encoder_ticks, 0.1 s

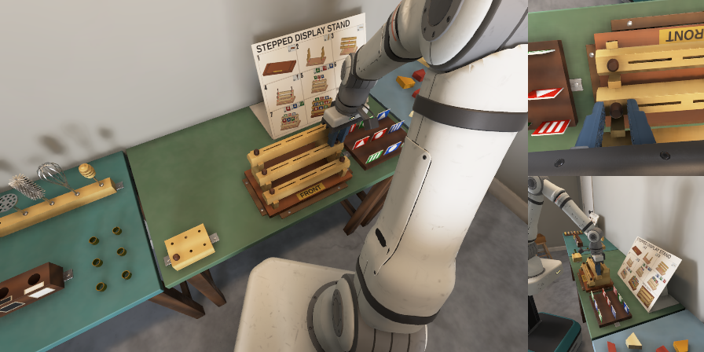R joints -5 22 116 0 42 -33, 519 43 112, 0 0 -100, -61 79 0, 26. Torso joints 435. Camera -7 162 673, 54 10 -83, 18 -98 0
1987,2295,3365,2049,2531,1678,26,435

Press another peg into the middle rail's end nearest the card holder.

1983,2274,3365,2048,2552,1682,26,435
